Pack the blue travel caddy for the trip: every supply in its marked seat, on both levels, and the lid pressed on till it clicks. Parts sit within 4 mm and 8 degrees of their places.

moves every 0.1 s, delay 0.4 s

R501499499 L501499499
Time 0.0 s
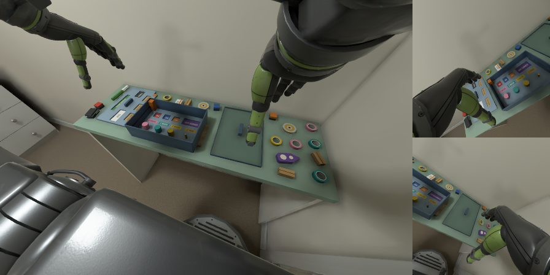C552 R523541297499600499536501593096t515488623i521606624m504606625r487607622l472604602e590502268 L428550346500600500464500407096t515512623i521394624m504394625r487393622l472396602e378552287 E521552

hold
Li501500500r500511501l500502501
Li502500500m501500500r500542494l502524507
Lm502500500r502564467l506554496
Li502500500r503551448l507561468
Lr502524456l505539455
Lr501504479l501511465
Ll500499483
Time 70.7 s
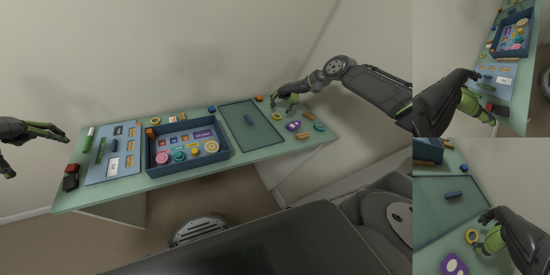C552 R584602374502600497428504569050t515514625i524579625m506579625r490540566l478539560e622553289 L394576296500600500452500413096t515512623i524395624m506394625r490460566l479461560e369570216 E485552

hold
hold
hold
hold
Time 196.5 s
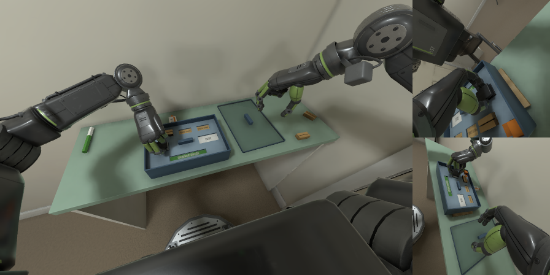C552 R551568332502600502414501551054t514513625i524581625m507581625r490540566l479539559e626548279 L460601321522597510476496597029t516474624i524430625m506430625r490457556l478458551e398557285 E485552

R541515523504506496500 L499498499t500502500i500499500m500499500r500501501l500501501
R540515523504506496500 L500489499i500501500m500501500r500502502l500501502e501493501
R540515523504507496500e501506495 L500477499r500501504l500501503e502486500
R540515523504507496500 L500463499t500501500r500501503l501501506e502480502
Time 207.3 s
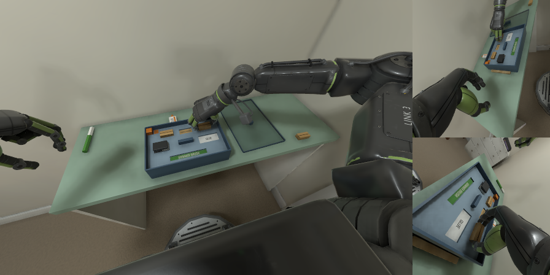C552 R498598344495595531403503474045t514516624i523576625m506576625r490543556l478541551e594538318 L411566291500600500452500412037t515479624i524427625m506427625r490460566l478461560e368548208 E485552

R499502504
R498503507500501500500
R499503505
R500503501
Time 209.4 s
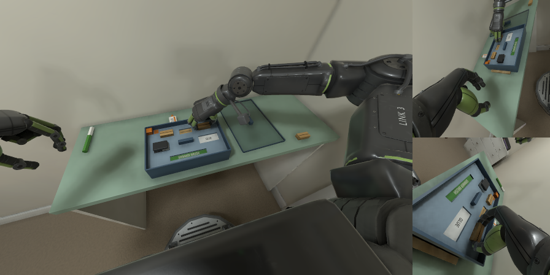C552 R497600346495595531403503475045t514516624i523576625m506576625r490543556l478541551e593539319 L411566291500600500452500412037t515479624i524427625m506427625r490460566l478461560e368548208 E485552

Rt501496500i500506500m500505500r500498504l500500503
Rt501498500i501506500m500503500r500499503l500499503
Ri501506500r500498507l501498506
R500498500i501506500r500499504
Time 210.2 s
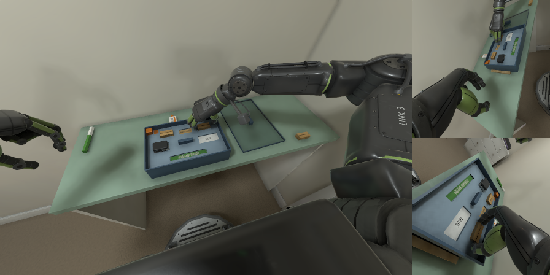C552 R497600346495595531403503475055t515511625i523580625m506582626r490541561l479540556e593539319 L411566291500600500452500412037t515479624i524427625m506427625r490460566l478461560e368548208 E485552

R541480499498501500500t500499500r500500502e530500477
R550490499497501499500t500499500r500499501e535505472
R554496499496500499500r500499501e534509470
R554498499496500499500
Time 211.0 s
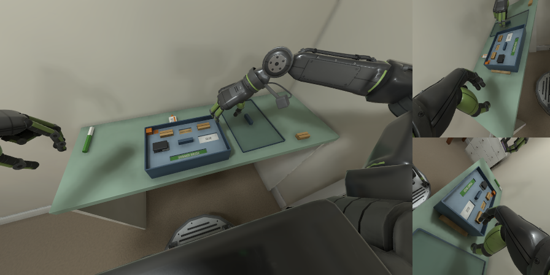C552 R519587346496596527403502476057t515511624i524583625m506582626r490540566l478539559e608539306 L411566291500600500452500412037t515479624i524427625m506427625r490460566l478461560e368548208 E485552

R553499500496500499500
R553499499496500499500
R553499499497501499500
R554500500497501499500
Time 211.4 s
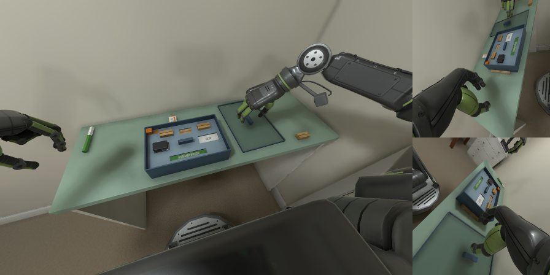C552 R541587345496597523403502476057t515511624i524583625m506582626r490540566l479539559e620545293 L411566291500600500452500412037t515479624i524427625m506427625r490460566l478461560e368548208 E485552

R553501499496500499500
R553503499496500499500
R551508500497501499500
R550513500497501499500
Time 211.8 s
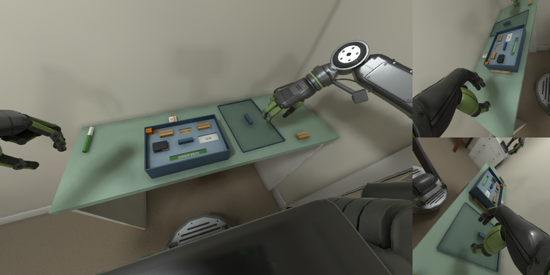C552 R567587344496598518403501477057t515511624i524583625m506582626r490540566l479539559e625549282 L411565291500600500452500412037t515479624i524427625m506427625r490460566l478461560e368548208 E485552

R542521499497500499500
R532526499
R519526500499500499500
R509522500499500499500
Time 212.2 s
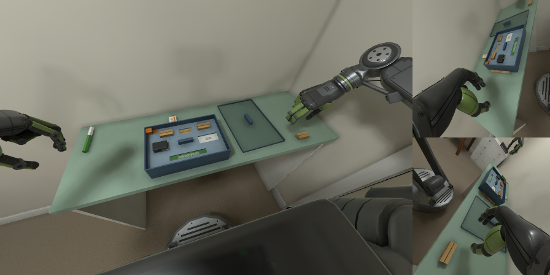C552 R590590343497599513403500477057t515511624i524583625m506582626r490540566l479539559e627551276 L411565291500600500452500412037t515479624i524427625m506427625r490460566l478461560e368548208 E485552

R503514500
R500507500
hold
hold
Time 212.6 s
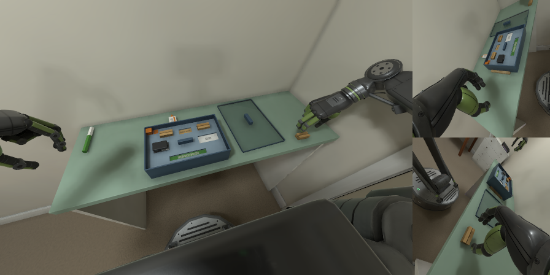C552 R601599343497599511403499477057t515511624i524583625m506582626r490540566l479539559e627552274 L411565291500600500452500412037t515479624i524427625m506427625r490460566l478461560e368548208 E485552

R500499500
hold
hold
hold
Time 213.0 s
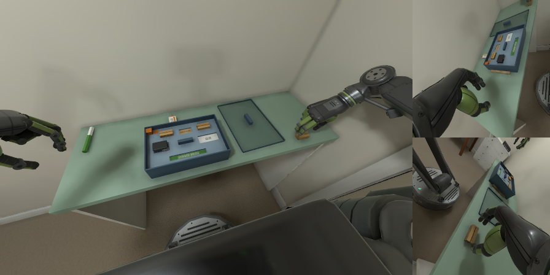C552 R602603343497599510403500477057t515511624i524583625m506582626r490540566l479539559e627552275 L411565291500600500452500412037t515479624i524427625m506427625r490460566l478461560e368548208 E485552

hold
hold
R498499501
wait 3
R498506500
R498513500
R498516500
R499514500t500505500i500495500m500495500
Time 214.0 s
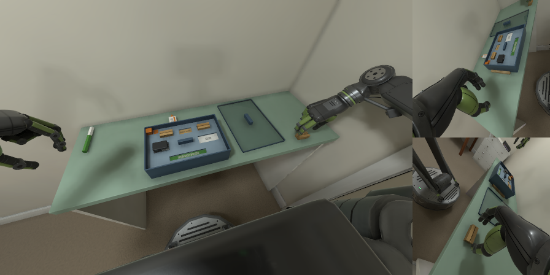C552 R602603343497599510403500477057t515511624i524583625m506582626r490540566l479539559e627552275 L411565291500600500452500412037t515479624i524427625m506427625r490460566l478461560e368548208 E485552

R499509501
R499504500t500505500i500495500m500495500
R499501500t500504500i500495500m500494500
Rt500499500i500495500m500499500
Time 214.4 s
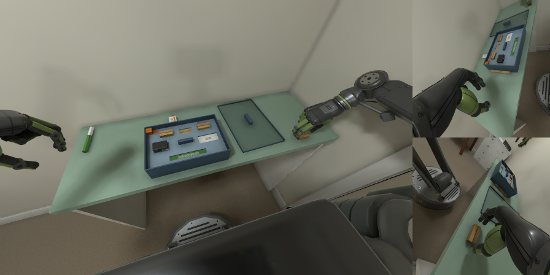C552 R601608343498599510403500477057t515511624i524583625m506582626r490540566l479539559e627552275 L411565291500600500452500412037t515479624i524427625m506427625r490460566l478461560e368548208 E485552

Rt500501500i500500501m500499499
Rt501509499i500498500m500497499r500500499l500500499
R500498500t501517498i499495499m500493498r500500497l501500497
R500489500t502520497i499492498m500491498
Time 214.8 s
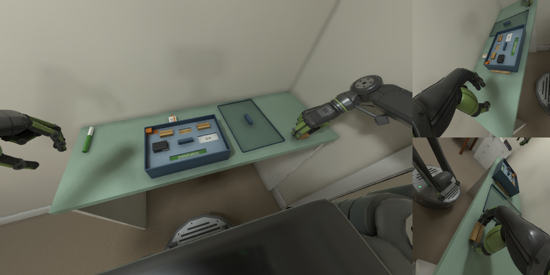C552 R601611343498599510403500477048t515514624i524578625m506578626r490540566l479539559e627552276 L411565291500600500452500412037t515479624i524427625m506427625r490460566l478461560e368548208 E485552

R499477500t501518497r500500497
R494464500t501519496i499490498m500489497r500500497l501500498
R487457500l500500498
R471464500r500500497l500500498
R455476499r500500497l500500498
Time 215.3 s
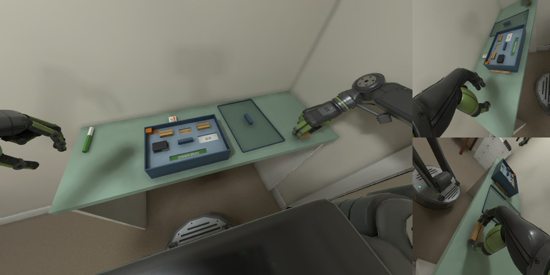C552 R601608343498599510403500477045t515516624i524577625m506576625r490540563l479539557e627552275 L411565291500600500452500412037t515479624i524427625m506427625r490460566l478461560e368548208 E485552

R447487499
R445493499r500501498l500501498
R444497499
R444499498500499500500
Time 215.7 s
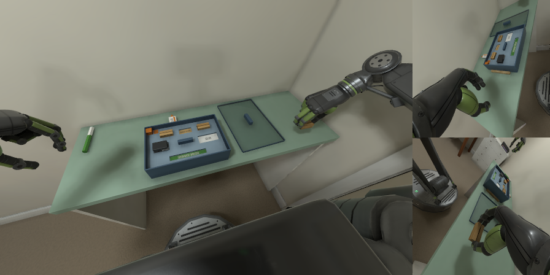C552 R592593343498599510403500477045t515516624i523576625m507576625r490540560l479539554e627551276 L411565291500600500452500412037t515479624i524427625m506427625r490460566l478461560e368548208 E485552

R445499498m499490498r499501499l500501499
R444499499e488493524
R444500499501500501500e486491525
R445500499r500501499l500501499
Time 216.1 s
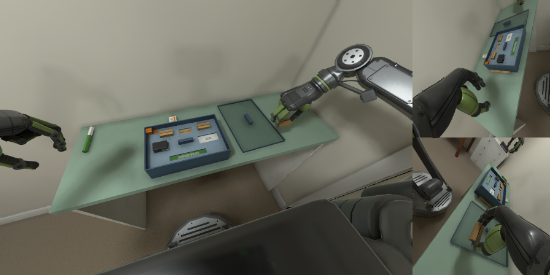C552 R569590343498600510403501477045t515516624i523576625m507576625r490541558l479540552e625550281 L411565291500600500452500412037t515479624i524427625m506427625r490460566l478461560e368548208 E485552

R445500498
R444499498500499501500
R445499499
R445500499e469489532
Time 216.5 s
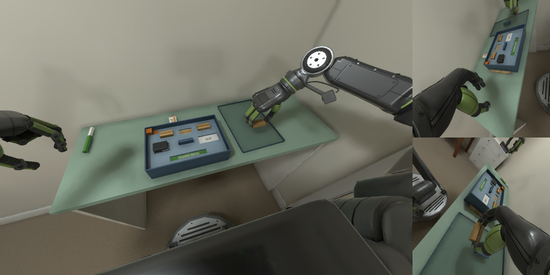C552 R545590342498599510403501476045t515516624i523576625m506576625r490541557l478541552e620548292 L411566291500600500452500412037t515479624i524427625m506427625r490460566l478461560e368548208 E485552

R445500499
R445499498
R445499498501499501500
R447500499e458493525
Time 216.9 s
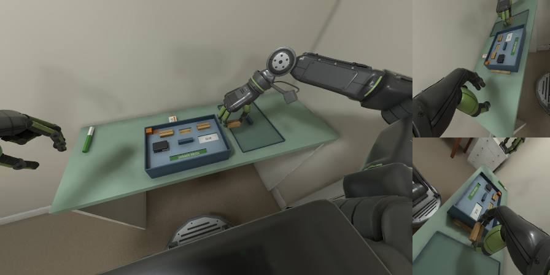C552 R521590341498600510403501475045t515516624i523576625m506576625r490542556l478542551e610545306 L411566291500600500452500412037t515479624i524427625m506427625r490460566l478461560e368548208 E485552

R450504499e459493521
R457508499
R473513499
R488516499
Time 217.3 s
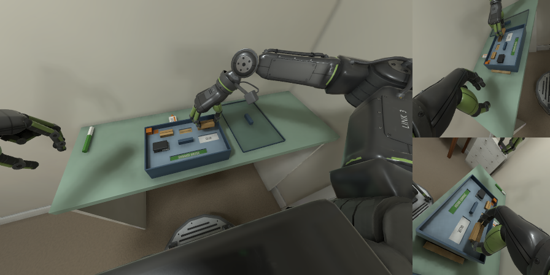C552 R498590341498600510403501475045t515516624i523576625m506576625r490542556l478542551e594541319 L411565291500600500452500412037t515479624i524427625m506427625r490460566l478461560e368548208 E485552

R498512499
R500506500
hold
hold
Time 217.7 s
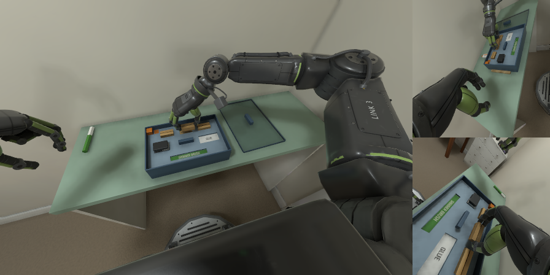C552 R482595340498600510403501475045t515516624i523576625m506576625r490542556l478542551e578540326 L411566291500600500452500412037t515479624i524427625m506427625r490460566l478461560e369548208 E485552

R501499499
Rt500519497r500501499
hold
hold
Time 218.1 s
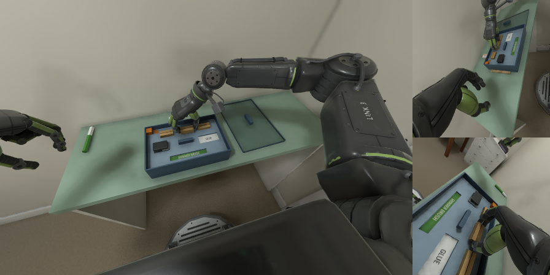C552 R481598340498599510403500475045t515516624i523576625m506576625r490542556l478542551e577542327 L411566291500600500452500413037t515479624i524427625m506427625r490460566l478461560e368548208 E485552

hold
hold
hold
R503499499
hold
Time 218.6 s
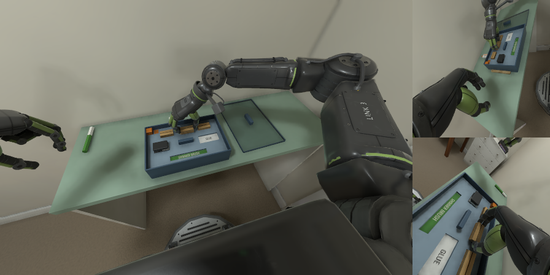C552 R481598340498599510403500475045t514516624i523576625m506576625r490543556l478542551e577542327 L411566291500600500452500412037t515479624i524427625m506427625r490460566l478461560e368548208 E485552

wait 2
R497500503500498500500
R495502505500497501500
R496503504
R500502502
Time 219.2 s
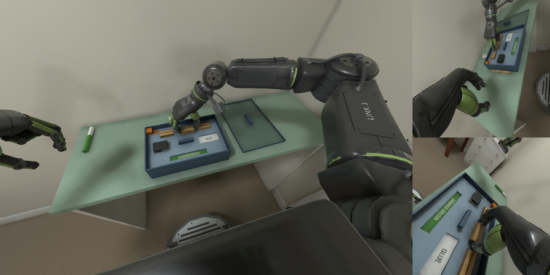C552 R481598340498599510403500475045t514516624i523576625m506576625r490543555l478542551e577542327 L411566291500600500452500412037t515479624i524427625m506427625r490460566l478461560e368548208 E485552

R500501500
R498501500
R499501500
R502502499
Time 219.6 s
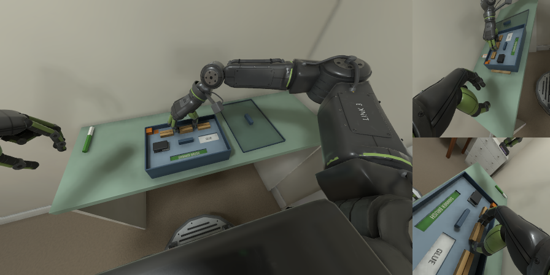C552 R480599342497599510404500472045t514516624i523576625m506576625r490543555l478542551e575544327 L411566291500600500452500412037t515479624i524427625m506427625r490460566l478461560e368548208 E485552

hold
R502500499
hold
hold
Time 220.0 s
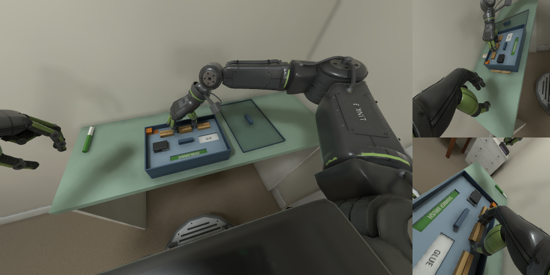C552 R479599342497599510404500472045t514516624i523576625m506576625r490543555l478542551e574544328 L411566291500600500452500412037t515479624i524427625m506427625r490460566l478461560e368548208 E485552

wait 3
Rt501510499i500495500m500495499
Rt500499500i500499500m500499500
Rt500498500i500502500m500502500
Rt500496500i500504500m500504500
hold
Ri500502500m500503500r500500501
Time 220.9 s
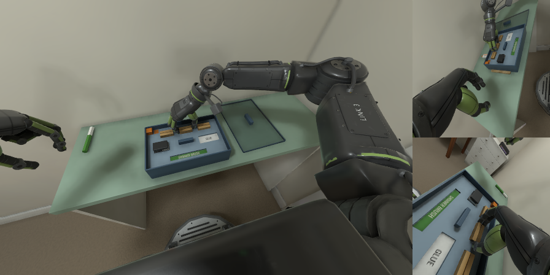C552 R479600342497599510404500472045t514516624i523576625m506576625r490543555l478542551e575544328 L411566291500600500452500412037t515479624i524427625m506427625r490460566l478461560e368548208 E485552

Rt501500500r500499502l500499501
Rr500498506l501498505
R501494500r500499504l500498504
R501485500t500501500i500501500r500499506l501498506
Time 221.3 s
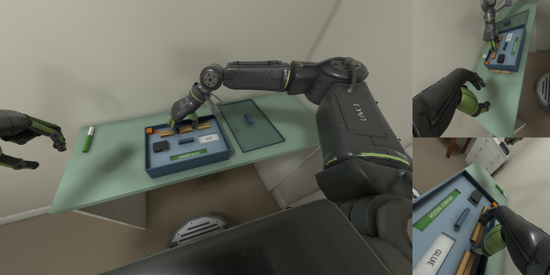C552 R479600342497599510404500472052t514512624i524580625m506579626r490543555l478542551e575544328 L411566291500600500452500412037t515479624i524427625m506427625r490460566l478461560e368548208 E485552

R498476503t500505500i500495500m500495500r500499506l501499505e495487500
R493471510t500505500e489483501
R485474520t500505500m500495500l500500502e479489504
R477485530500501499500t500502500i500499500m500499500
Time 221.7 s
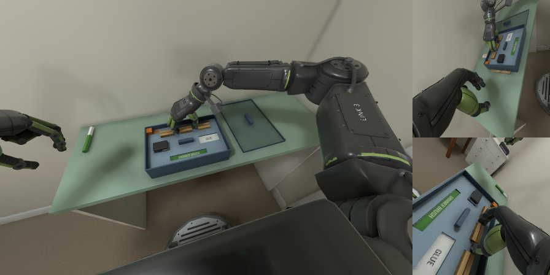C552 R479599342497599510404500472053t515512624i523580625m506581626r490541560l478540554e575544327 L411566291500600500452500412037t515479624i524427625m506427625r490460566l478461560e368548208 E485552

R473499536t500508499i500497500m500496499r500500499l500500499
R473510536500501500500t500503500i500499500m500498500r499500500l501500500
R478521530t500509499i500495500m500495499r500500498l500500498
R485530520t500497500i500501500m500501500r500500501l500500501
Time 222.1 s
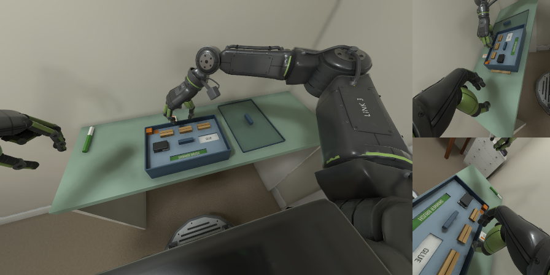C552 R476589347496599510404499472044t515516624i523576625m506576626r490540566l479539559e570539328 L411566291500600500452500412037t515479624i524427625m506427625r490460566l478461560e368548208 E485552

R493532511e486517501
R498526505r500500501e494511500
R500516501
R500509499
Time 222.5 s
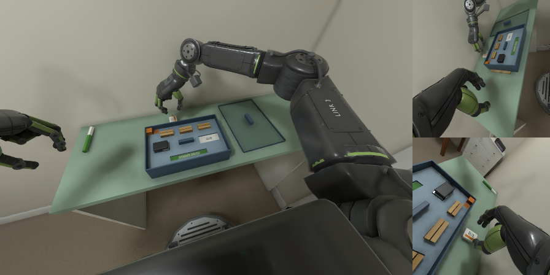C552 R466591360498600509404500473037t515521624i523574625m506573625r490540566l479539559e554544331 L411566291500600500452500412037t515479624i524427625m506427625r490460566l478461560e369548208 E485552

R501504499
hold
hold
R501499500
